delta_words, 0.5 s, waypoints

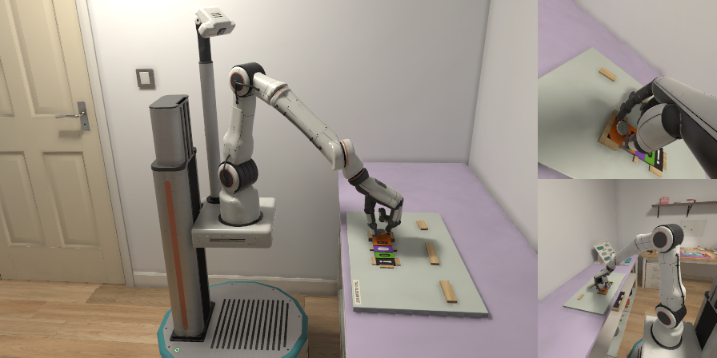R 336 713 1312, 0 100 0, 99 0 -12, 11, tips 3 44 177, 39 89 178, 10 63 99, -14 59 88, -31 57 79. Base. Camera 770, -1 37 93, 100 3 0

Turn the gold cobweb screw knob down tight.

R right 0 tipaway 0 close 11t505511499i498489498m500500499r500500500l500500500 B500500500
